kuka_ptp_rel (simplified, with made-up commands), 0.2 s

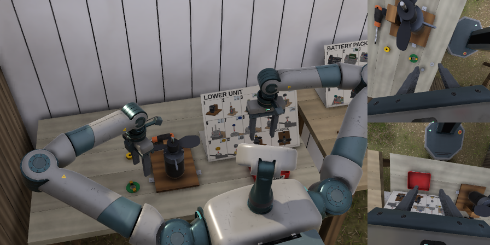R joints 121 45 -99 125 -65 89 -96, 455 -194 1108, 0 0 -100, 10 100 0, 66. L joints 123 54 -109 126 -70 86 0, 469 268 1069, 1 0 -100, -92 -38 -1, 60. Torso joints 685. Camera -557 356 2287, 69 -17 -70, -27 -96 -3

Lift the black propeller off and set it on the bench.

R: PTP_REL {A1 -0.02, A2 0.00, A3 -0.01, A4 -0.05, A5 -0.01, A6 0.01, A7 -0.05}
L: PTP_REL {A1 -0.50, A2 -5.46, A3 2.67, A4 -5.35, A5 2.42, A6 1.38, A7 -5.35}
